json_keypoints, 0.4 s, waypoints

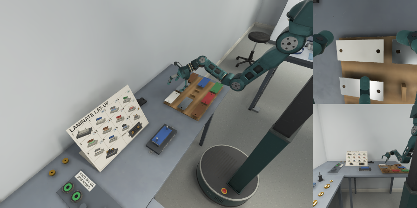R 569 190 115, 32 31 -90, -33 -85 -41, 102, tips 0 -59 152, 51 30 153, -52 30 152. Base. Camera -84 947 934, 52 -46 -72, -66 -75 -1
{"arm": {"points": [531.2, 152.9, 222.6, 589.6, 242.0, 140.3, 549.1, 138.4, 89.9], "thumb": [0.0, -59.2, 152.2], "index": [51.4, 29.7, 152.8], "middle": [-51.5, 29.8, 152.2]}, "base": [0.0, 0.0, 0.000]}

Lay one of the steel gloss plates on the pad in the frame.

{"arm": {"points": [590.4, 91.3, 191.5, 613.3, 152.5, 73.7, 573.3, 37.0, 69.4], "thumb": [0.0, -59.4, 152.2], "index": [51.2, 29.4, 152.8], "middle": [-51.4, 30.1, 152.2]}, "base": [-0.1, 0.0, 0.000]}
